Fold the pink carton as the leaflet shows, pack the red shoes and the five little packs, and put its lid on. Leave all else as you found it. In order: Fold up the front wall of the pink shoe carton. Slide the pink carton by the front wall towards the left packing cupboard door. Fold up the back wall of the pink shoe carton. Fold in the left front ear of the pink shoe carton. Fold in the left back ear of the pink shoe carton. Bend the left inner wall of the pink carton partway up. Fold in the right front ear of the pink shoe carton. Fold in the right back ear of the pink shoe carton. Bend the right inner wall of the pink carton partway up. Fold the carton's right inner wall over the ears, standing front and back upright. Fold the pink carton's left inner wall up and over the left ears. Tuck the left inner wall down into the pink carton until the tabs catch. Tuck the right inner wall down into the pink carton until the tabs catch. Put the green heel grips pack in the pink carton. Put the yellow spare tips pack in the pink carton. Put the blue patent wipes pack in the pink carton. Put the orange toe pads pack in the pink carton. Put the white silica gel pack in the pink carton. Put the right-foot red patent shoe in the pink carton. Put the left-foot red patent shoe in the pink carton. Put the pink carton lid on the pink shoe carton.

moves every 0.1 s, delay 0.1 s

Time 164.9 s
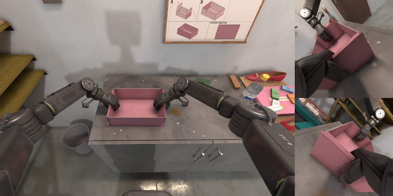C551 R521655358499600500400499500033t512516605i518562605m504562605r490563602l476565592e576585299 L453656358499600502400499499006t514468603i517451605m504449604r489450603l477446591e410586294 E502551

R502502498i499498500
R504503497500500499500
R504504496
hold
R503503497i500499500
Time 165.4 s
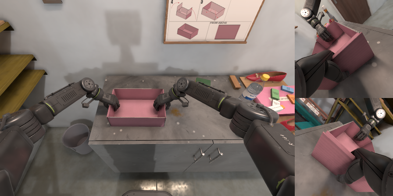C551 R522655357499600500400499500034t512516605i517562605m503562605r490563602l476565592e577585299 L453656358499600502400499499006t514468603i517451605m504449604r490450603l477446591e411586294 E502551

Rm500499500
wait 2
R502503498499500498500t500504500i501499500m500499500r500496500l501498500
R502503498499500496500t500506500m501500500r500495500l501497500
R502503498500500495500i501500500r500495500
R503503498500500495500t500505500r500500499l500497500 Lt502490497
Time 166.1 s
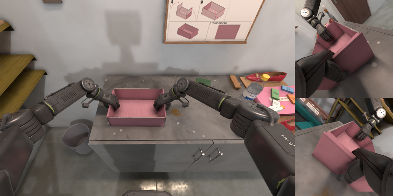C551 R522655357500600500400500500031t512519605i517563605m503563605r490561603l477563592e577585299 L453656358499600502400499499006t513468603i517451605m504449604r490450603l477446591e410586294 E502551

R503502498500500496500t500505500l500496500
hold
Rt500504500m499500500l500496500
Rt500505500i500499500r500500501l500495500
R503502499t500505500l500500499
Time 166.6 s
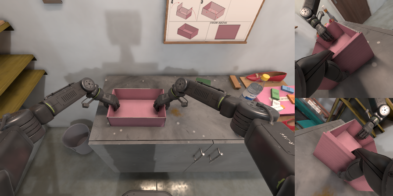C551 R523655357505600500400505500026t512526605i518564605m503564605r489563602l477558592e577584299 L453656358499600502400499499006t514468603i517451605m504449604r490450603l477446591e411586294 E502551

Rt501509497i500495499m500497500r500499500l500502499
Rt503525488i500485497m501492498r500495499
Rt506538476i500476493m501487496r501493498l500499500
Rt506538474i499475492m501487496r501492498
R500500498t506537475i499476491m500488496r500493498l500497500
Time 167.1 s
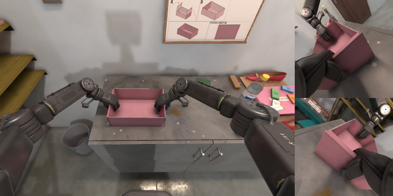C551 R523656357505600500400505500014t513533603i518559605m504560604r490560602l477559591e577584299 L453656358499600502400499499006t514468603i517451605m504449604r490450603l477446591e410586294 E502551

Rt506535477i499477492r500494499
Ri500478492r500494499l500498500
Rt506535476
Rr500494499l500501500
hold
R498499499
Rr501493498
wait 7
R498499499500500500500
R498499499500500499500
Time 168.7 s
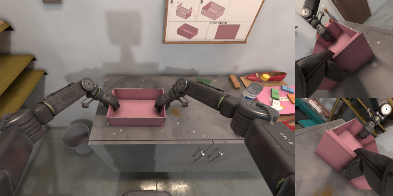C551 R523656357506600500400506500012t512533603i516558604m503558604r490557602l477558591e577584299 L453656358499600502400499499006t514468603i517451605m504449604r490450603l477446591e410586294 E502551

R498498499
R498497499
R499496499t506534477m501491497r500493498l500499500
R499496499 Lt502490497r500505498
hold
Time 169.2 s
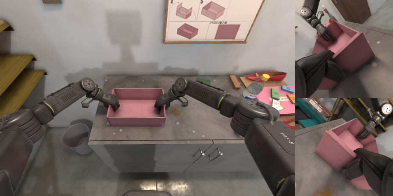C551 R523655357507600500400507499012t512533603i516558604m503558604r489557602l477557591e577583300 L453656358499600502400499499006t514468603i517451605m504449604r490450603l477446591e410586293 E502551

R499497499500501500500
hold
hold
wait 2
R499501500
R499502500
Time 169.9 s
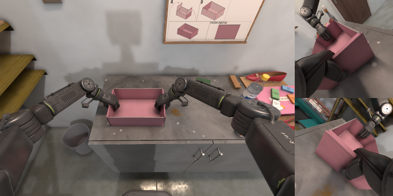C551 R523655357508600500400508500012t512533603i516557604m503558604r489557602l477557591e577583300 L453656358499600502400499499006t514468603i517451605m504449604r489450603l477446591e410586293 E502551

Rt505534478r501492497l500501500
R499499500
hold
R500497499
R500497499
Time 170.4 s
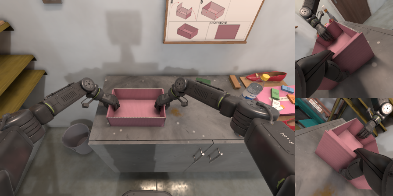C551 R523655357508600500400508500012t512533603i517557604m504558604r489557601l477558591e577583300 L453656358499600502400499499006t514468603i517451605m504449604r489450603l477446591e410586294 E502551

hold
hold
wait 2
R499501500
R499502500
hold
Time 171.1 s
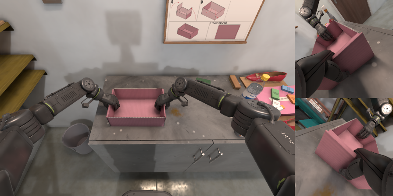C551 R523655357508600500400508500011t512533603i517557604m504558604r489557601l477558591e577583300 L453656358499600502400499499006t514468603i517451605m504449604r489450603l477446591e410586294 E502551

R499499499
hold
R500497499
Rt505533479l500499500
hold
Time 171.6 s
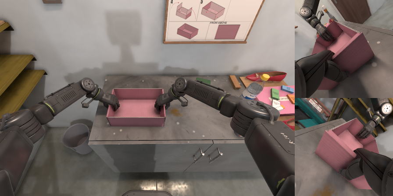C551 R523655357508600500400508500011t512533603i516557604m504558604r489557601l477558591e577583300 L453656358499600502400499499006t514468603i517451605m504449604r489450603l477446591e410586294 E502551

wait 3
R501500499 Lt503479490i499512495m500504498r500506497
R502501499 Lt506466479i499520490m500508496r501508497l500501500
R503502499500500502500 Lt507463474i499522488m500509495r501508496
R505501500 Li499523488m500509496l501502500
R506501500500500503500 Lr501509496
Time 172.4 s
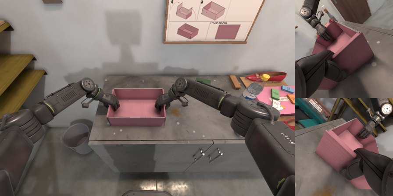C551 R524655357507600500400507499011t512534603i516557604m504558604r489557601l477557591e577583299 L453656358500600502400500500003t514467602i518451605m504450603r489450603l477447591e410586293 E502551

R507500499500501504500t504532480m500491496l500501500 Lt506464475
Lr501509496l500501500
R506499499t504533480i500477491m500488496l501498500
hold
hold
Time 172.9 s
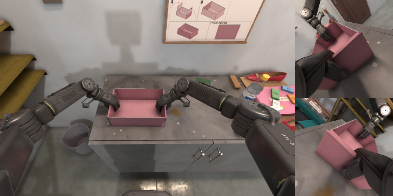C551 R525656357505600500400505499010t512535603i515557604m503558605r489557601l477556591e578584299 L453656358500600502400500500003t514466602i518451605m503450604r489450603l477448591e411587293 E502551

Ri502476490m501488495r501491497l500498500
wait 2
R505499500
R507499500
R508499500
R509499500 Li498525487l500502500
hold
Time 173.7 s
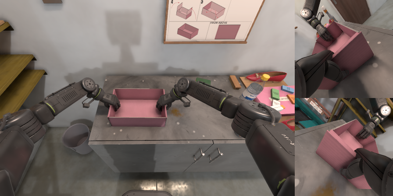C551 R525656357505600500400505499010t511535603i514557604m503558605r489557601l477555592e578584299 L454656358500600502400500500003t514466602i518451605m503450604r489450603l477448591e411587294 E502551

R508499500i503475490l499499500
hold
hold
Rt504531481i499477491l499500500
Lt506466477i499526486l501503499
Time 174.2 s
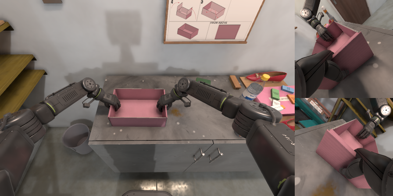C551 R526656357506600500400506499008t512536603i519557605m503557605r490556601l476555592e579584298 L454656358500600502400500501003t514465602i517450605m503449604r489449603l477449592e411587294 E502551

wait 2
R507498499500501499500
R508499499500502496500i497478491r500491496l501499500
R508499500500502493500t503532480i496477490m500486494l501496499
R507499500500502492500
R507499499500501493500t503530481i498475490
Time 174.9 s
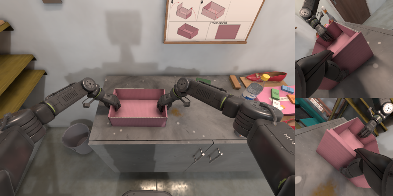C551 R527656357510599501401510499007t513538602i519557605m503557605r489557601l477555592e579583299 L454656358500600502400500501003t514465602i517450605m503449604r489449603l477449591e411587294 E502551

R507499500500501494500t505529482i503473489
R507500500500501495500
hold
Ri499474489m502485494
hold
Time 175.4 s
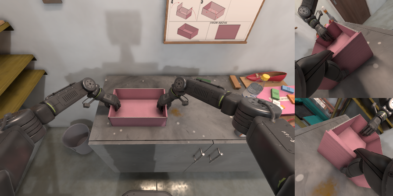C551 R527655357517599500401517499006t512539602i517557605m502558605r489557601l476555591e578581300 L454656358500600502400500501003t514465602i517450605m503449604r489449603l477449591e411587294 E502551

hold
R505501499500501505500t501522487i496482494m500488495r501492497
R503501499500501512500t499516492i495486496m500490496r501493498l500498500
R501500499499501517500t499512494i496488496m500491496r500494498e505510492
R500499499499502519500t500511495i498489497m500492497r500495498l500499500
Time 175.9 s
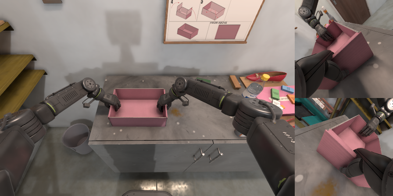C551 R527655357513599501401513500007t513538603i519557605m503557605r490557601l477554591e578582299 L454656358500600502400500501003t514465602i517450605m503449604r489449603l477449591e411587294 E502551

R500498499500502520500t500511496m500494498
R501497500500502519500t501512495i500491497m500495498r500496499
R503497500t501513495i500493498m500497499r500498500
R503497500500501510500
Ri500495499m500498499
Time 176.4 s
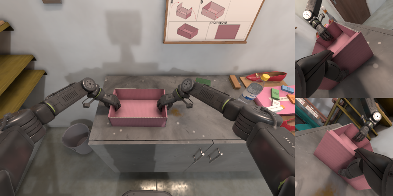C551 R525655357492600500400492500011t512531605i519555605m503555604r489555601l477554592e579586297 L454656358500600502400500501003t514465602i517450605m503449604r489449603l477449591e411587294 E502551

Rt501515495 Lt505467477i499527485r502511495l501502500
Ri500495499
R504498499500502504500t500515495m500498499
Ri499496498
hold
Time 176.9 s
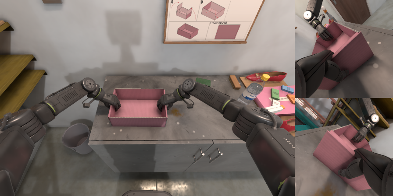C551 R525655357490600500400490500012t512530605i519555605m503555604r489555601l477554592e579587297 L454656358500600502400500501003t514465602i518450605m503449604r490449603l477449592e411587294 E502551

hold
R504499499t501514495
R502501499500500504500
R501503499500500505500
R501506499
R502509499m501499499
R502511499t500515495
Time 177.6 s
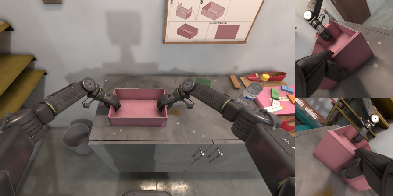C551 R524655357489599500401489499013t512529605i518555604m503555604r489555601l477554591e579587297 L454656358499600502400499500003t514465602i518450605m503449604r490449603l477449592e411587294 E502551

R503513499
R503514499499501501500t502518493i499495499m500499500r501501501
R503515499499501499500
R502515499499501498500r500500501
R502515498498501497500t501517494r500499500
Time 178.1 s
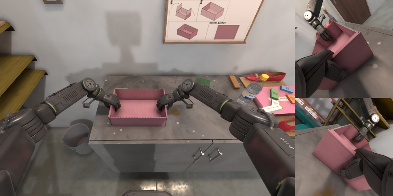C551 R525656359491600501400491499012t513530605i518554604m504555604r490555602l477554591e577587298 L454656359500600502400500500003t514465602i518450605m503449604r490449603l477449592e412587296 E502551

R501514498498501497500
R501514498498501496500r500499500
R500515498498501496500
R499515498498501496500r500499500 Lt505467478r501510496l501503499
R499515498498501496500r500499500
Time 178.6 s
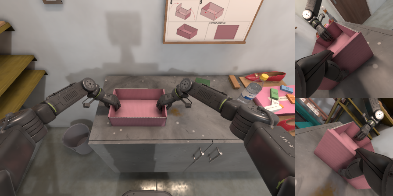C551 R525656359497600502400497499009t514532604i518553604m504554604r490554602l477553591e577586299 L454656359499600502400499500003t514465602i518450605m503449604r490449602l477449592e411587296 E502551

R499514498498501497500r500499500
Rr500499500
Rr500499500
R498513498497500499500
Rr500499500
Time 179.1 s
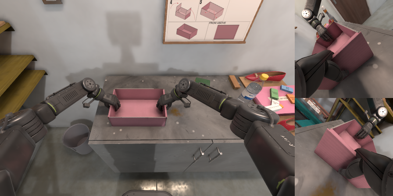C551 R525656359501600502400501500007t514534604i517552604m504554604r490553602l477553591e577585300 L453656359499600502400499500003t514466602i517450605m503449604r490449603l477449592e411587296 E502551

hold
R498513498498500500500r500499500
hold
hold
hold
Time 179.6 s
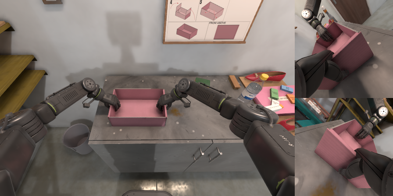C551 R525657359502600502400502500007t514534603i517552604m504554604r490552602l477553591e576585300 L453656359499600502400499500003t514466602i517450605m503449604r490449603l477449592e411587296 E502551

R497505497498500503500t501514495
R496499496497500507500t501515494i500497499m500499500
R497497496498500512500
R498497496498501514500
R500497497499501512500
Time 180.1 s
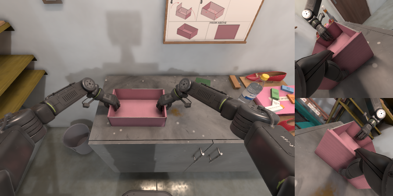C551 R525656357497600500400497499007t513533604i517552604m504554604r490552602l477554591e578586298 L453656358499600502400499500003t514466602i518451605m503450604r490450602l477449591e411587294 E502551

Rt502517493
Rt502518493
hold
Rt503518492
R500500498500500503500
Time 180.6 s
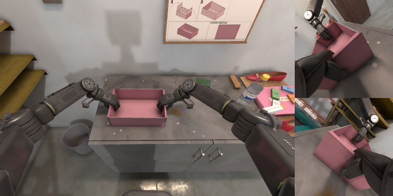C551 R524655357489599500401489500008t512532604i517551604m504553604r490552602l477554591e579588296 L453656358499600502400499500003t514466602i518451605m503450604r490450602l477449591e410587294 E502551

Li499527485m501509497l500502500
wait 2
R500502498i500498500
R501503499500501503500l499500500 Lm500508496l501503499
R501506499t504518492
R501509499i500498499
R501512498500500503500
R501514498l501500500
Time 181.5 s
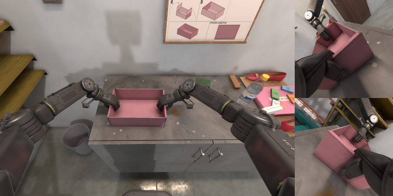C551 R524655357488599500401488500008t513532604i517551604m504553604r490552602l476554591e579588297 L453656358500600502400500500003t514466602i517451605m504450604r490450602l477450592e411587294 E502551

R501515498499500501500t501518493i500498499
R501515498499500498500
R501516498499500496500
R501515498499500496500
R501515498499500496500
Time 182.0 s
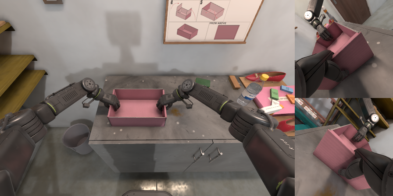C551 R524656358491600501400491500008t513532604i518550603m504553604r490552602l477554591e577588298 L453656359500600502400500500003t514466602i517451605m504450604r490450602l477450592e411587295 E502551

R500514497498500496500
R500515497498500495500
R499515497498500495500
R499515497498500495500
R499514497498499496500
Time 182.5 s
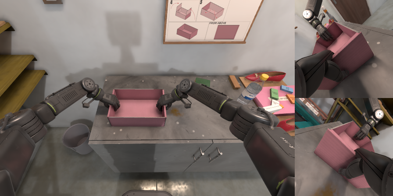C551 R524656359497600502400497501006t513534604i518552604m504553604r490552602l476554591e577587299 L453656359499600502400499500003t514466603i517451605m504450604r490450602l477450592e411587295 E502551

hold
Rr500498499
hold
R498514497498500498500
hold
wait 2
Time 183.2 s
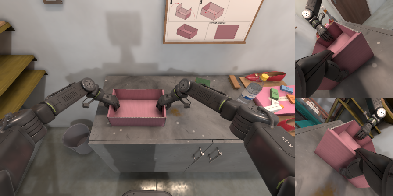C551 R524656358500600502400500501005t513535603i518552604m504554604r489552602l476554591e577586299 L453656359499600502400499500003t514466603i517451605m504450604r490450602l477450592e411587295 E502551

R499509497t501511496r500499500 L498502500t504473485i500521490m500506498r500506497l501502500
R500504497499499499500t500504499i500499500 L498501500t501490496i500507497m500502499r500502499l500501500
R500502497t500499500i500501500m500501500r500501500l500501500 L498500500t500501500i500499500m500499500r500499500l500499500
Rt500499500i500501500m500502500r500501500l500502500 Lt500501500i501499500m500499500r501499500
Rt500498500i500502500m500503500r500502500l500503500 L498500499t500502500i500499500m500498500r500498500l500498500
R500501497t500498500i500503500m500503500r500503500l500503500 L498498499t500502500i500499500m500498500r500498500l500497500
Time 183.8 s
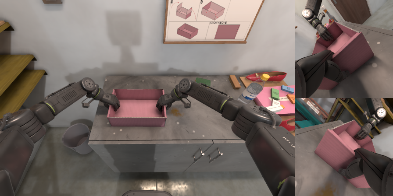C551 R525656357500600502400500501008t513533604i518553604m504554604r489553602l476554591e579586298 L453656358499600501400499500007t514468603i517449605m504448605r489448603l477448592e410587294 E502551

R500495497t500492500i500507500m500506500r500506500l500506500 L498493498t500507500i500495500m500494500r500494500l500494500
R500487497t500483501i500513501m500511501r500511500l501510500 L499485498t499513501i500488499m500489500r500490499l499488500
R500471498t500478501i500518502m500516501r500515500l500515501 L500470498t499518502i500481499m500484501r500487499l499487500
R501456498t500478500i500519501m500518501r500516500l500514500 L500455498t499520501i500481499m499482500r500484500l499483500
R501446498i500512500m500511500l501509499e520474503 L501445498t500517500i500487500m499486500r500486500l501486499
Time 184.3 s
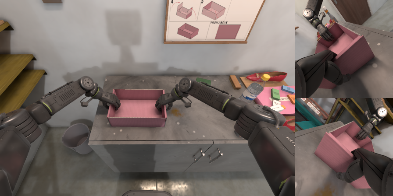C551 R525653356501600501400501500036t513518605i518567605m504566605r489565602l476566592e581584297 L453652357499600501400499499031t513480604i517437605m504437605r489438602l476437592e408585292 E502551

R501443498i500504500m500504500r500506500 L500443498t500511500m499493500
R500451498t500496500i500499500m500499500 L500451499m500498500l501497499
R500463499i500498500 L500463499
R501478499i500498500 L501478499
L501489499
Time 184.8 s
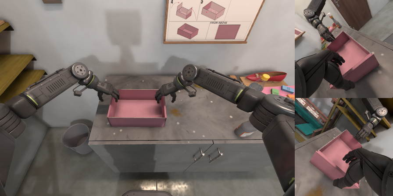C551 R525634356501600501400501500061t513503604i518576605m504576605r489576602l477575591e588576298 L453633358499600502400499499061t513497605i517424605m503424605r489424602l477423591e402578292 E502551

hold
L500498499
hold
hold
hold
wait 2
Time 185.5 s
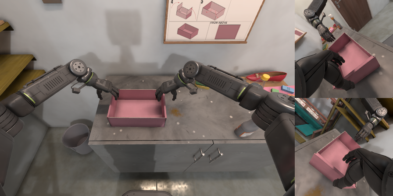C551 R525631356501600501400501500060t513503604i518576605m504576605r489576602l477575591e589574298 L453630358499600501400499499061t513497605i517424605m503424605r489424602l477423591e401577292 E502551

L500500498
hold
R501500498
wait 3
Li501500501
Lt500503500i501496501m500498500r500506499l500501500
Lt500508500i502492501m501493501r500521493l502516502
Lt500511499i502489499m502489500r501537475l505538492
Lt500510499i502491499m502489500r502535459l505543470
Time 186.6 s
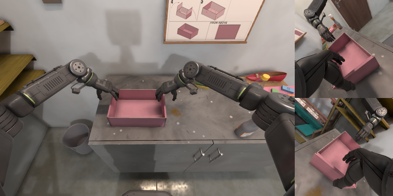C551 R525631356501600501400501500060t513503604i518576605m504576605r489576602l477575591e589574298 L453630357499600501400499499071t513502605i519417606m504420606r489438598l478432593e401577292 E502551

Lr502521465l503527459
Lr501506481l500507469
Li500499500l500499487
Lm500499500r500500495l500499496
Ll500500497
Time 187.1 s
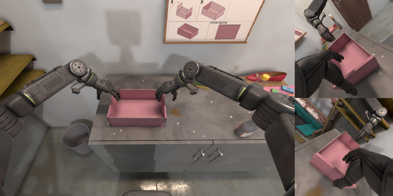C551 R525631356501600501400501500060t513503604i518576605m504576605r489576602l477575591e589574298 L453630357499600501400499499081t513510603i520410604m505411606r492467560l482468553e401577292 E502551

Ri500501500 Lr500499497l500500498
Rt500496500i501505500m500503500r500491499l501497501
Rt500491500i501510500m501508500r501475490l502481501
Rt500488499i502509500m501512500r502462470l505461487
Ri502508499m502511500r502467460l505461468
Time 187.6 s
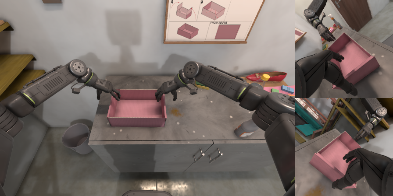C551 R525631356501600501400501500073t513497605i519584606m504581605r490558597l478564593e589574298 L453630357499600501400499499081t513510603i520411604m505410606r492466556l482468550e401577292 E502551

Rt500495499i501504499m501507500r502484465l503478462
Rr501496481l501495471
hold
Rl501500497
R501496500500502500500r500500499l500500499 L500499499500499500500
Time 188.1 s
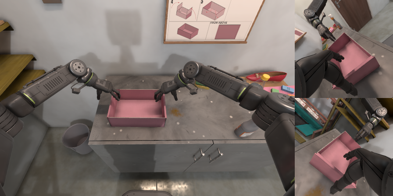C551 R525631356501600501400501500081t513490603i520589604m505590605r492534557l482532551e589574298 L453630357499600501400499499081t513510603i520411604m505410606r492466556l482468550e401577292 E502551

R503491502500503500500r500500499 L500497498500496500500e498496501
R508481506500506500500 L499495496500492500500
R513470511500509500500l500501499 L498492494500487500500
R519457516500514500500 L497490492500482500500
R522446520500517501500e513473501 L497488491500479499500
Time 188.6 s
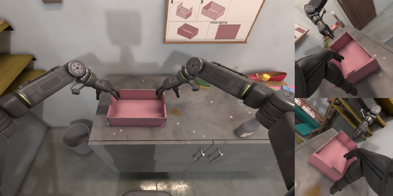C551 R528625358501600501400501507081t513490603i520589604m505590605r492534556l482533550e591572298 L452629357499600501400499490081t513510603i520411604m505410606r492466556l482468550e399575290 E502551

R525438523500520501500e513469501 L496487490500477499500
R526435524500521501500e512468500 L496486490500476499500
R526438523500520500500e509469500 L496486490500475499500
R523445520500518500500 L496486490500475499500
R519456516500514500500 L496486490499475499500
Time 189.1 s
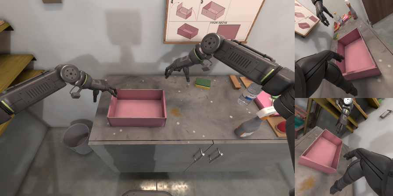C551 R537603368500600500405500532081t513490603i520589604m505590605r492534556l482533550e596561298 L451624353499600501408500460081t513510603i520411604m505410606r492466556l482468550e391572284 E502551

R514468511500510500500 L496486491499475500500
R508480506500506500500 L496485491500475500500
R504489503 L496485491500475500500
L496485490500475499500
L496486490500475499500
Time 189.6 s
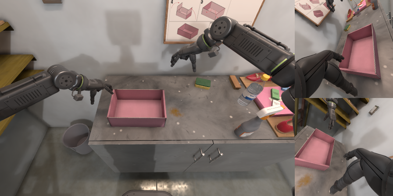C551 R541593372500600500410500543081t513490603i520589604m505590605r492534556l482533550e597555298 L449619350499600500426500432081t513510603i520411604m505410606r492466556l482468550e385568278 E502551

L496487490500475499500
L497488491500477500500
L497489493500481500500
L498492495500486500500
L499495496
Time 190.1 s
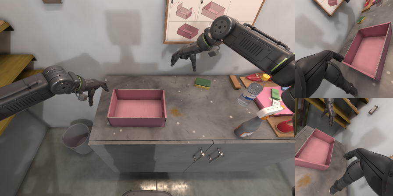C551 R541592372500600500410500543081t513490603i520589604m505590605r492534556l482533550e597555298 L447615347500600500450500413081t513510603i520411604m505410606r492466556l482468550e383566274 E502551

hold
hold
L500499498500499500500
L500499499
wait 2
B500498500
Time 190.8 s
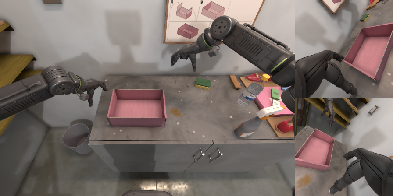C551 R541592372500600500410500543081t513490603i520589604m505590605r492534556l482533550e597555298 L447614347500600500455500411081t513510603i520411604m505410606r492466556l482468550e382566273 E502551

B501492500
B502483501
B504474501
B505466500
B506459500
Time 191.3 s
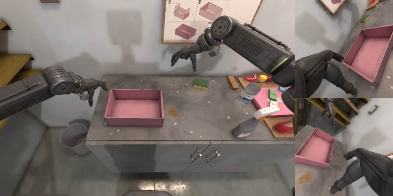C551 R542592372501600500410501543081t513490603i520589604m505590605r492534556l482533550e598555298 L448614347500600500455500411081t513510603i520411604m505410606r492466556l482468550e384566274 E502551

B506453501
B507447501
B508442501
B509438501
B510434501
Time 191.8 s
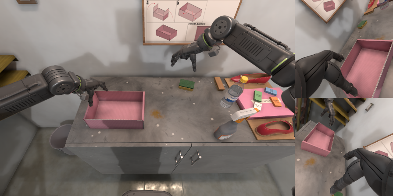C551 R542592372501600500410500543081t513490603i520589604m505590605r492534556l482533550e598555298 L447614347500600500455500411081t513510603i520411604m505410606r492466556l482468550e383566274 E502551

R502500499 B510431501
B510429501
B510429501
B510429501
B510430501
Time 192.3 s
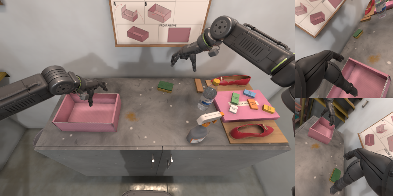C551 R541592372500600500410500543081t513490603i520589604m505590605r492534556l482533550e597555298 L447614347500600500455500411081t513510603i520411604m505410606r492466556l482468550e382566273 E502551

B510432501
B509436501
B508440501
B508444501
B507450500
